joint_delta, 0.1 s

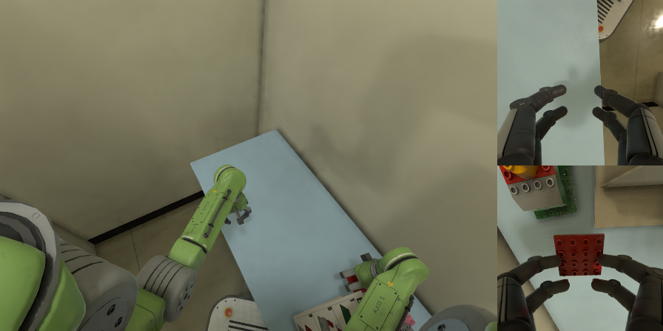R joints 33 -36 33 97 149 111 -7, 298 -315 114, 9 5 -99, -47 89 0, 47, tips 18 -32 131, 18 31 131, -18 23 129, -18 -23 129. L joints -11 -28 68 47 33 -105 -16, 433 125 127, 0 0 -100, -49 87 0, 40, tips 19 28 146, 18 -28 146, -18 -27 146, -18 28 146. Torso joints 840. Base. Camera 103 12 936, 57 10 -81, 17 -99 0

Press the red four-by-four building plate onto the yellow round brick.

R617497538484473553305485t500504498i500494498m500500500r500500500 Lt500500500i500499500m500500500r500500500 B500500500
